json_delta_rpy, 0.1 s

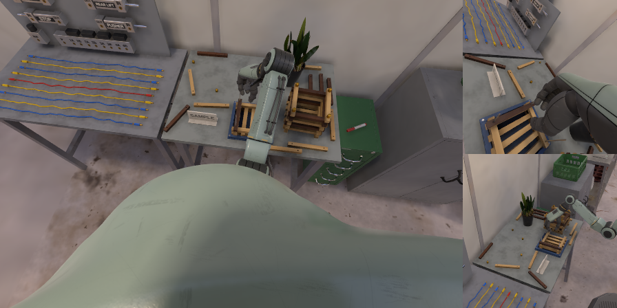R 666 -192 203, -4 -1 -100, 96 28 -4, 28, tips 20 33 148, 31 80 149, 8 80 150, -14 48 79. Base. Camera 91 -12 878, 43 -8 -90, -19 -98 0

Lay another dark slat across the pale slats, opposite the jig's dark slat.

{"arm": {"position": {"x": -1.5, "y": -11.9, "z": -0.6}, "rotation": {"roll": -0.4, "pitch": 0.1, "yaw": -5.7}}}
